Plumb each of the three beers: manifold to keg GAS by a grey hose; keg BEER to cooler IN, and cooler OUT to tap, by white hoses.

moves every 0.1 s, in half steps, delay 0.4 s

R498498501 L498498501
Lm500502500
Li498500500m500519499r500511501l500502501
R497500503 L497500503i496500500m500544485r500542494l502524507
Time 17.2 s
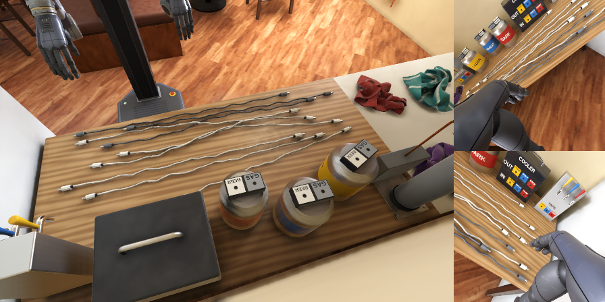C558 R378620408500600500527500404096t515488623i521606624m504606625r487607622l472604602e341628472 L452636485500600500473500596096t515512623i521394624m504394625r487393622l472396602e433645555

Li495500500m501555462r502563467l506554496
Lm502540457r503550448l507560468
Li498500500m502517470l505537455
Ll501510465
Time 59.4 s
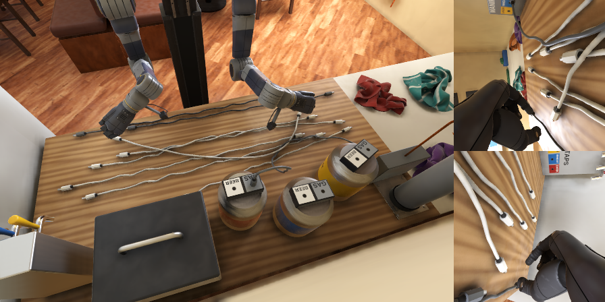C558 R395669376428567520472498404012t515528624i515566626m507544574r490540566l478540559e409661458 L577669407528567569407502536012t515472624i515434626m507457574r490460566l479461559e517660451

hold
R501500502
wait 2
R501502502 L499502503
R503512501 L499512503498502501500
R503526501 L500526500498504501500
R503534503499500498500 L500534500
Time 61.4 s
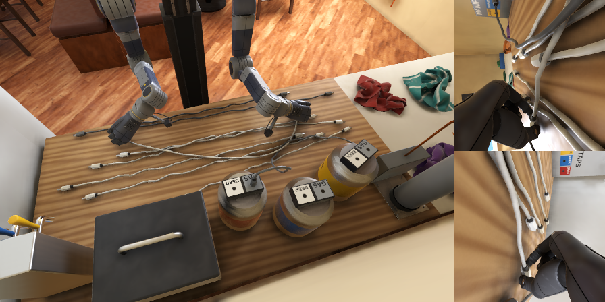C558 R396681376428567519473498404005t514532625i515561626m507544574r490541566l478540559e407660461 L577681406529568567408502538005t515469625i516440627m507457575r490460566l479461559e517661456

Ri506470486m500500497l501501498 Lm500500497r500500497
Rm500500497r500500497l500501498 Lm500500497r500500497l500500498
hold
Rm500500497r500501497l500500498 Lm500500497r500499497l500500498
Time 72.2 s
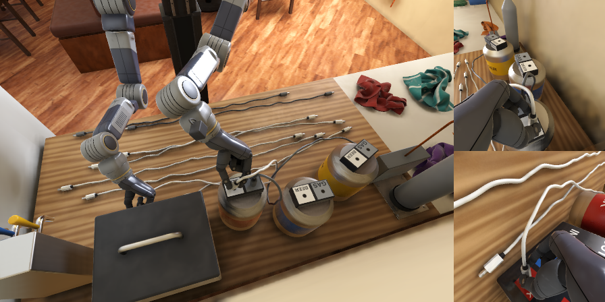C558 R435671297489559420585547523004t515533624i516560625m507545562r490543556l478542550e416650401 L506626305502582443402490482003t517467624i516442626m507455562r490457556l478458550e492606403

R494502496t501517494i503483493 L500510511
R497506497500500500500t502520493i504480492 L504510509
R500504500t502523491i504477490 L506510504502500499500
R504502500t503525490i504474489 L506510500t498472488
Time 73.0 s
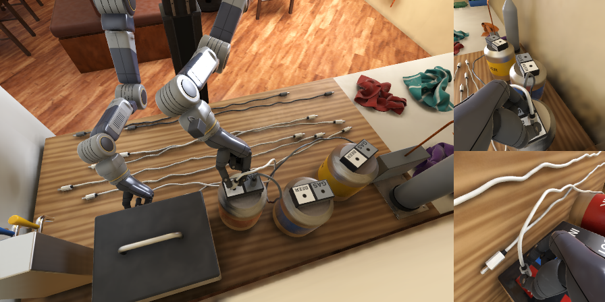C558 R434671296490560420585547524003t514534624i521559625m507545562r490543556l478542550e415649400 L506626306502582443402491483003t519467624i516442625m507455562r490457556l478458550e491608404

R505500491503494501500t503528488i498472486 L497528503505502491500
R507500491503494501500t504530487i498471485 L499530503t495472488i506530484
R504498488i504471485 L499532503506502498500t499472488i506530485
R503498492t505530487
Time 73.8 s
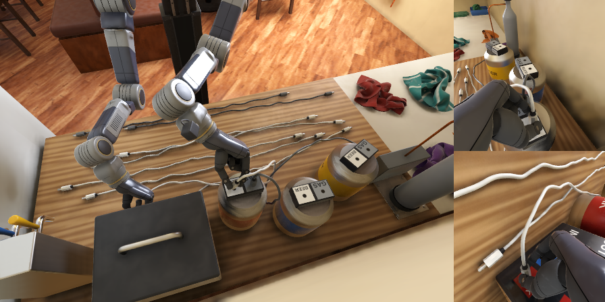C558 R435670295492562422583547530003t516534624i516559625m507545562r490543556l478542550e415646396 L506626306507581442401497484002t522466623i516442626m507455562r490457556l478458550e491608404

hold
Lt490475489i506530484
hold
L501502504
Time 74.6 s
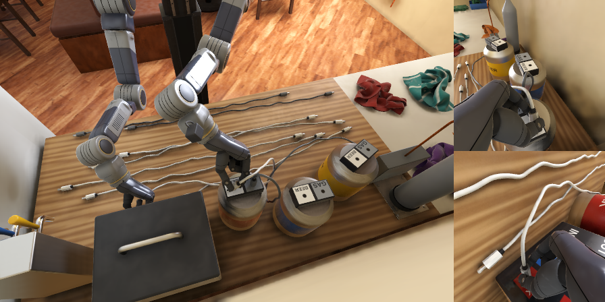C558 R435671295491561422584547527003t516534624i516559625m507545562r490543556l478542550e415648398 L506627305504582443402493483001t527464623i516442626m507455562r490457556l478458550e491608404

L498486505t494476490i505528486r500500499
L497488503t496484494i504521491
Rt503530486i506472486 L499488503t498487496i503517494r500499499
L500492504t500486496
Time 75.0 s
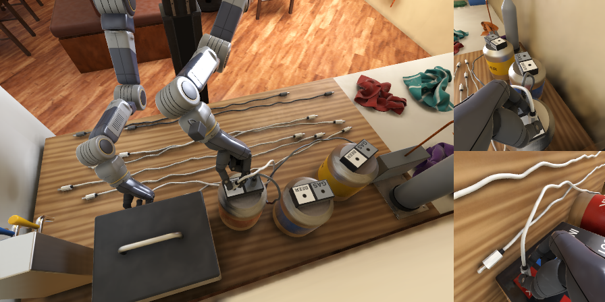C558 R435671295491562422584547527003t516534624i516559625m507545562r490543556l478542550e415648398 L506626305501582443402490483002t520466624i516441626m507455562r490457556l478458550e491607403

Lt503483494i501519492
Lt503484495i501517493
Lt503486496i500514495
hold
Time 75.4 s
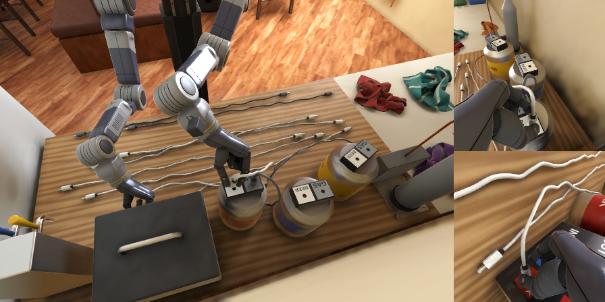C558 R435671295491562422584547527003t516534624i516559625m507545562r490543556l478542550e415648398 L505624305501582443402489483004t515467624i518442626m507455562r490457555l478458550e491605403

hold
hold
hold
L501498502499500496500
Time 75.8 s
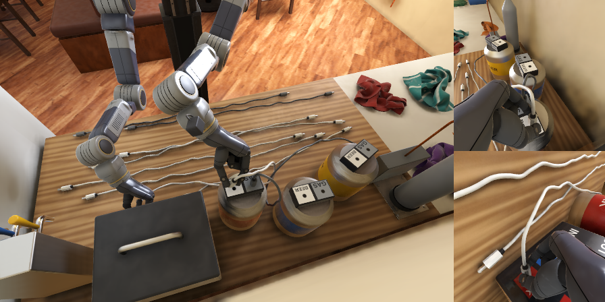C558 R435671295491562422584547527003t516534624i516559625m507545562r490543556l478542550e415648398 L505623305501582443402489483004t518468624i516442626m507455562r490456555l478458550e491605403

L499498503497500493500
L498500505498500490500
L498502505498500490500t501487496
L500502504496500491500
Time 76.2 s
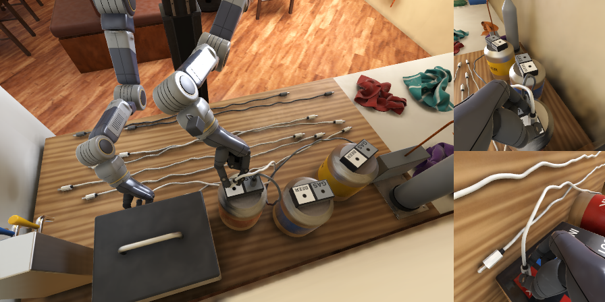C558 R435671295491562422584547527003t516534624i516559625m507545562r490543556l478542550e415648398 L505623305501582443402490483004t519467624i516441626m507455562r490456555l478458550e491605403

L501502504497500493500
Rt503529487i506471485 L501502504499500496500
L501504504499500496500
hold
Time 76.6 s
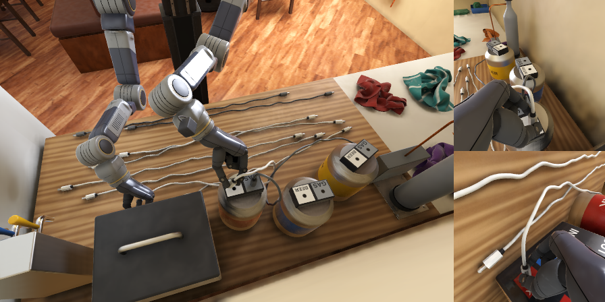C558 R435671295491562422584547527003t516534624i516559625m507545562r490543556l478542550e415648398 L505624305507581442402496483004t520467624i516441626m507455562r490456555l478458550e490606404

hold
L503498503
hold
hold
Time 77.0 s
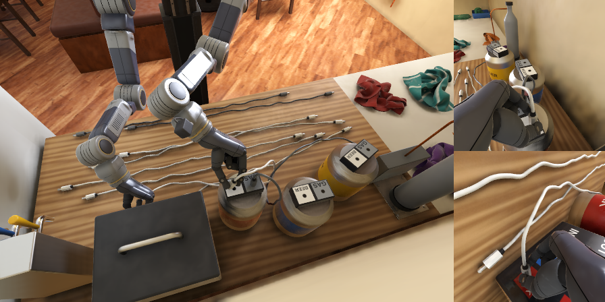C558 R435671295491562422584547527003t516534624i516559625m507545562r490543556l478542550e415648398 L505625305510580441401500483004t521467624i516441626m507455562r490456555l478458550e490608404

L501500504501500497500
L501500504504500494500
L504502505
L504502505
L503504503
L503504503
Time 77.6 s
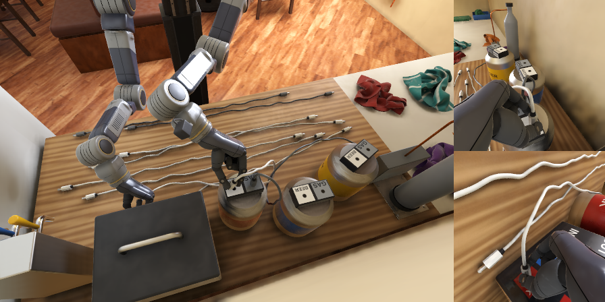C558 R435671295491561422584547527003t516534624i516559625m507545562r490543556l478542550e415648398 L505625305511580441401501483004t521467624i516441626m507455562r490456555l478458550e490608404

L505504502
Rt502529487 L503506503
L504506500t499485495i503515494
L504504500t498483494i503518493
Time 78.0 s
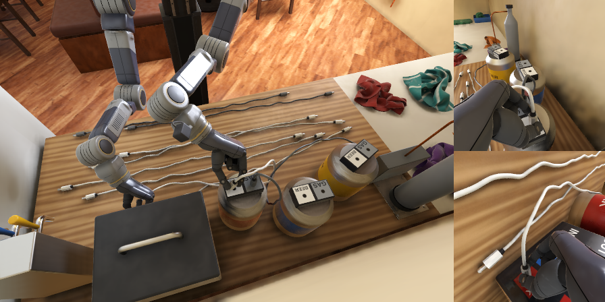C558 R435671295491561422584547527003t515534624i516559625m507545562r490543556l478542550e415648398 L505626305512581442402503483004t521467624i516441626m507455562r490456555l478458550e490608404

L506504504t498480492i504521491
L506504509t498477491i505524490
L502504510501500497500t498475489i505527487
L495504510t498473488i506529485
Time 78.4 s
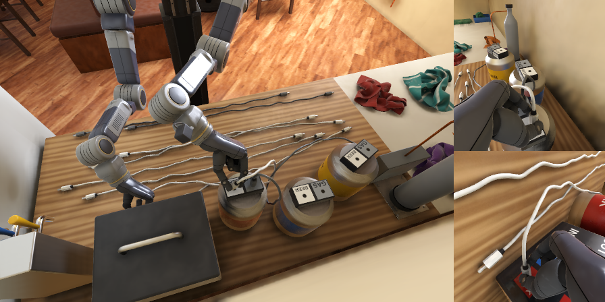C558 R435670295491561422584547527003t515534624i516559625m507545562r490543556l478542550e415648398 L506626305512580442402503483003t523466624i516441626m507455562r490456555l478458550e491608404

L492504507t496474488
L490502502i506530485
L494502496
L500502494
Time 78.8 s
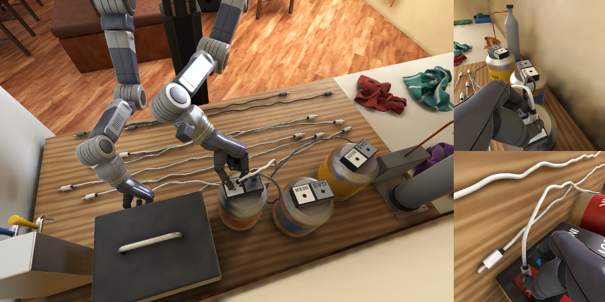C558 R435670295491561422584547527003t515534624i516559625m507545562r490543556l478542550e415648398 L506627306513581442402504483001t525465623i516441626m507455562r490456555l478458550e491609404

L507502495
L509502496
L510502503t493475489
L510504509501500497500
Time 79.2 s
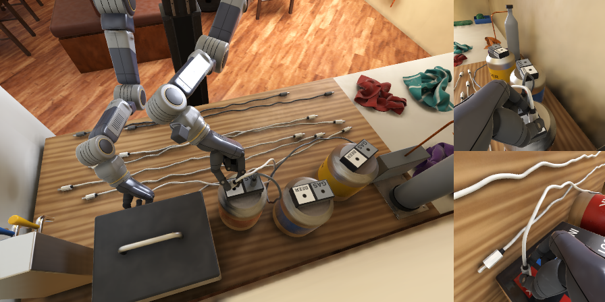C558 R435670295491561422584547527003t515534624i516559625m507545562r490543556l478542550e415648398 L505627306513581442402504483001t526464623i516442625m507455562r490456555l478458550e490608404

L504506509
L497508508500500496500t491475489
L497512508502502493500
L498518507503502492500
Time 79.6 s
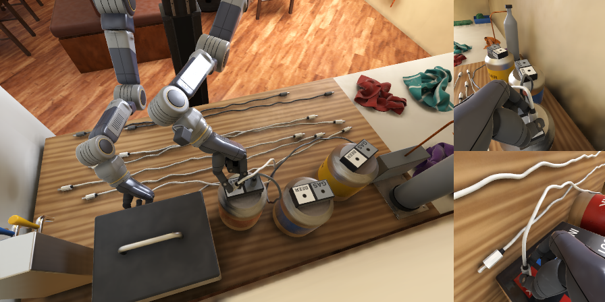C558 R435670295491561422584547527003t515534624i516559625m507545562r490543556l478542550e415648398 L506627305513581442402504483001t527464623i516442625m507455562r490456555l478458550e491607403

L498522505504500494500
L498524505504500494500t488476490i506530485
L498520505503502497500
L500514504503502501500t490478490
